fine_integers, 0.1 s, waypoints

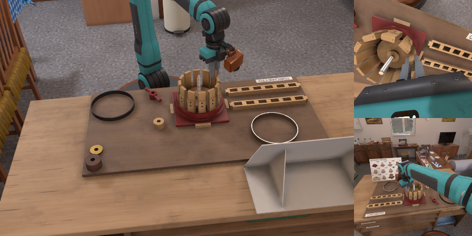R 450 283 156, 0 0 -100, -58 82 0, 11. Camera 1721 183 1049, -75 -3 -66, 0 100 -4
45033,28319,15635,-9514,29914,-44,1092

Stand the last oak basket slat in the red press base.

45148,28368,13681,-9648,29914,-70,0
